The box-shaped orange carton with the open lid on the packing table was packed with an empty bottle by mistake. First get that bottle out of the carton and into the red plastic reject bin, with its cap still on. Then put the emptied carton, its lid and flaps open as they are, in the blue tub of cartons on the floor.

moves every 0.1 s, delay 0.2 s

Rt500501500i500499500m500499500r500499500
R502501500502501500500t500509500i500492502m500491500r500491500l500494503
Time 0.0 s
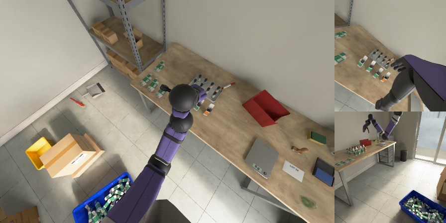C570 R524619309500600500565500576093t515490622i521603619m504605623r487605619l472601598e490633239

R506502500505504501500t500512500i500490503m500488500r500488500l500492504
R513504499511508502500t500511500m500488500r500489500l500493504
R520505498518512503500t500511500i500491502m500489500r500490500l501494503
R526507497523515504500t500504500i500492501m500495500r500496500l501493503
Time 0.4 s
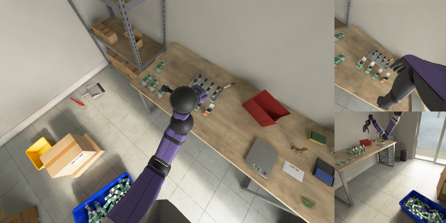C570 R527620310499600508568495573078t515501622i521594622m504594623r488594620l472594602e490635236

R528508497525517506500t500503500i500496501m500496500r500497500l500497501
R528509497525516507500i500497500m500498500r500497500l500497501
R527508497524515506500t500502500
R526508497524514506500t500500499i500499500
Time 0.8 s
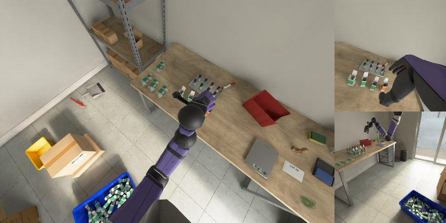C570 R536622310497593536582482555066t515506622i521588623m504588623r488589620l472589604e488639226

R527507497525515507500t500508500i500495501m500497500
R527508496525516508500t500501500i500499500m500499500
R526508496525518508500t500506500i500496500m500498500
R525508497525520507500t500497500i500503500m500501500
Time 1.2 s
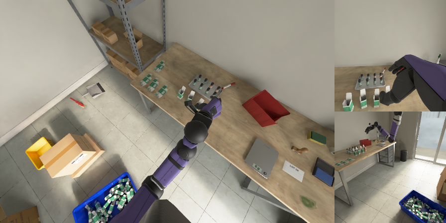C570 R547624310498576565592476530059t515511622i521584623m504585623r488586620l472588605e483644215

R523508498524522506500t500498500
R521507499522523505500
R519507500520524505500
R517507501519525505500
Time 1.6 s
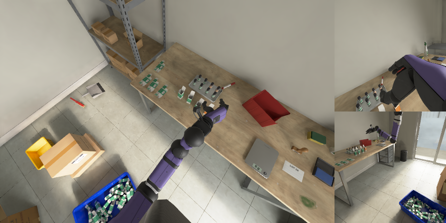C570 R557626310512550585598482497061t515510622i521586623m504586623r488586620l472588605e476646209

R515506502518525504500
R512505502515522504500
R508503501511517503500
R505502501507511502500
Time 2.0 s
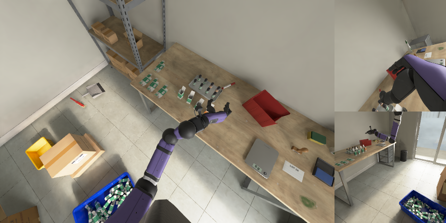C570 R565628310539529588592494461062t515509622i521587623m504586623r488586620l472588605e475645214

R501501501503506501500
hold
hold
hold
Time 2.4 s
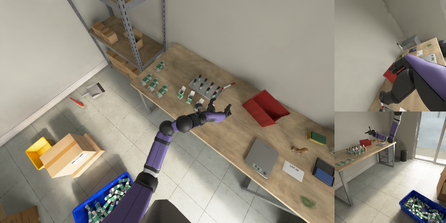C570 R567628310550522584586500449062t515509622i521587623m504586623r488586620l472588605e476644220

R500501500
R500503500
R501507500e500507500
R500512500e500513500
R500517500e500519500
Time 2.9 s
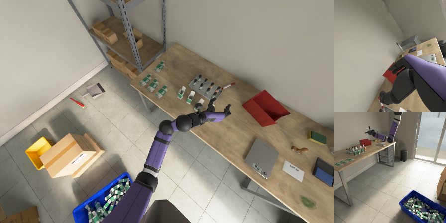C570 R567629310550523584586500449062t515509622i521587623m504586623r488586620l472588605e476643221

R500520500e500521500
R500524500e500523499
R500528500e499523498
R500527500e499523498
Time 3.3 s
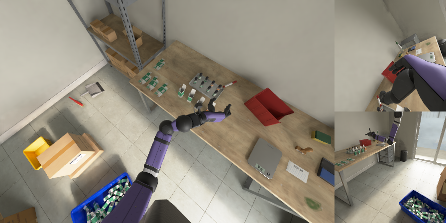C570 R567628310550523584586500449062t515509622i521587623m504586623r488586620l472588605e476642221

R500524500e500523499
R500521500e500523500
R500521500e500523500
R500522500e500523500
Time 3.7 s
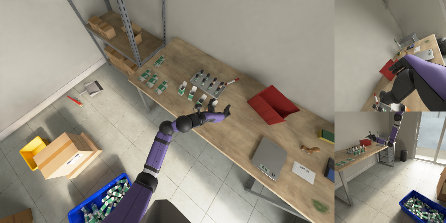C570 R567630310550523584586500449062t515509622i521587623m504586623r488586620l472588605e476642220

R500523500e500523500
R500524500e500523500
R500523500e500523500
R500523500e500523500
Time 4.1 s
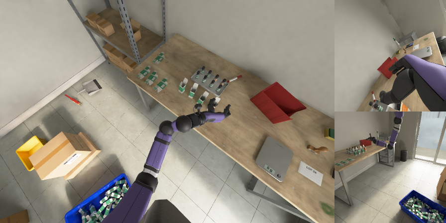C570 R567630310550523584586500449062t515509622i521587623m504586623r488586620l472588605e476642220

R500523500e500523500
R500523500e500523500
R500523500e500523500
R500521500e500523500
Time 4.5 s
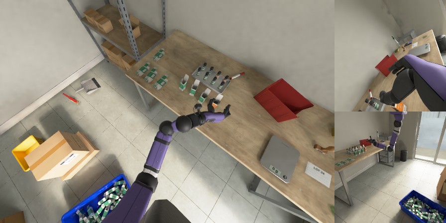C570 R567630310550523584586500449062t515509622i521587623m504586623r488586620l472588605e476642220

R500522500e500523500
R500522500e500523500
R500523500e500523500
R500524500e500523500
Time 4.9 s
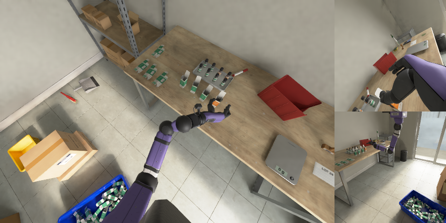C570 R567630310550523584586500449062t515509622i521587623m504586623r488586620l472588605e476644220

R500523500e500523500
R500523500e500523500
R500522500e500523500
R500523500e500523500
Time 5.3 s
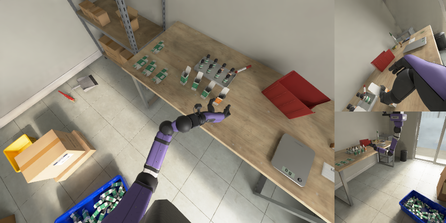C570 R567630310550523584586500449062t515509622i521587623m504586623r488586620l472588605e476642220

R500523500e500523500
R500522500e500523500
R500519500e501522501
R500514500e501519502
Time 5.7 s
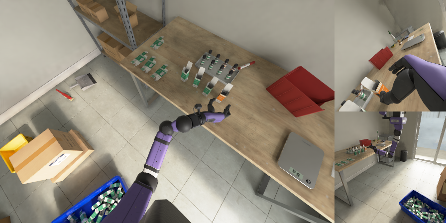C570 R567630310550523584586500449062t515509622i521587623m504586623r488586620l472588605e476644220

R500509501e501513501
hold
R500502500
hold
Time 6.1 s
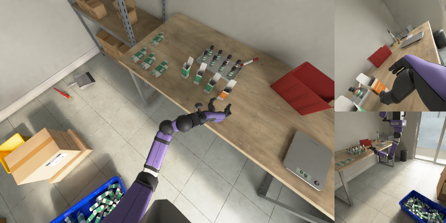C570 R567628310550523584586500449062t515509622i521587623m504586623r488586620l472588605e476643221

hold
hold
R503501505t500502500m500498500r500499500
R506502512t500505500i500497500m500495500r500496500l500498501
R510504522500501500500
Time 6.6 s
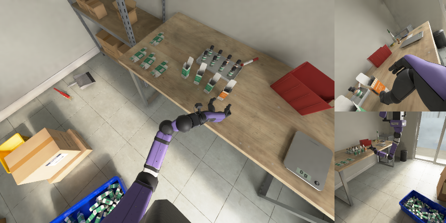C570 R567628310550523584586500449062t515509622i521587623m504586623r488586620l472588605e476643221

R513505528500502500500i500494500m500495500r500496500l500498501
R513505528i500497500r500496500l500496501
R512505524t500501500i500498500m500496500r500495500l500496501
R511506518t500502500i500498500l500496501
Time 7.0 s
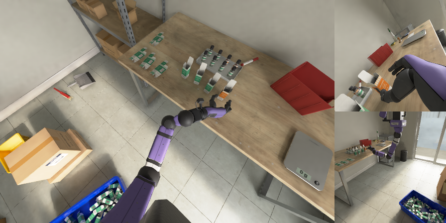C570 R570630318551523583585500448053t515514622i521583623m504581623r488582620l472586605e479641228

R510506515500500500500t500502500
R508503512t500503500i500498500l500497501
R505502509t500503500i500498500
Ri500498500
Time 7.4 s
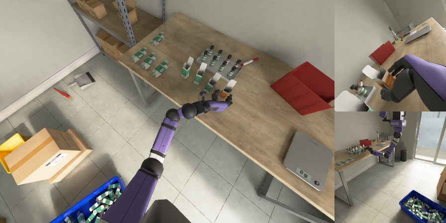C570 R575632326551523583585500447047t515516622i521580623m504577623r488578620l472581607e482637235

R501501501
Rt500503500i500501500m500499500
Rt500508499i500498500m500496500r500494500l500495501
Rt500505500i500493500m500495500
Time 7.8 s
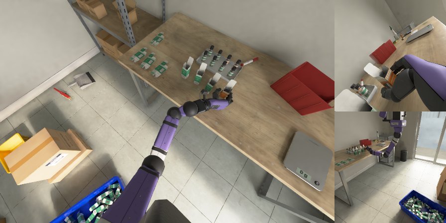C570 R577632328551523583585500447044t515518622i521578623m504577623r488578620l472579607e483636237

Rt500504500m500495500r500494500l501494501
Rt500503500i500492500m500494500r500494500l501495500
Rt500503500i500492500m500495500r500494500
Rt500499500i500492500m500494500r500493500l500497500
